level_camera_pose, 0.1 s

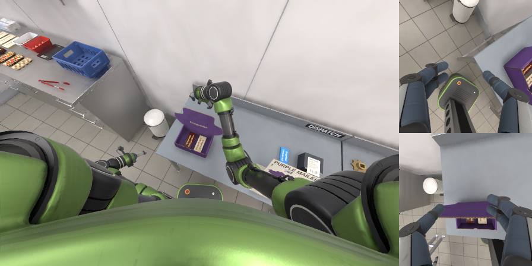R 12 606 495, -2 93 36, 92 16 -35, 79, tips 0 -48 145, 12 47 146, -12 47 147. L -381 816 237, 7 91 40, 86 -26 45, 63, tips 0 41 146, 12 -39 147, -12 -40 147. Base. Camera 962, 0 90 44, 100 0 0
R503652374498593536592516465079t500500500i500500500m500500500 L405704309507591540586474545063t500500500i500500500m500500500 B500500500

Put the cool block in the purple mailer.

R519656380506594534593507463079 L405704309507591540586474545064
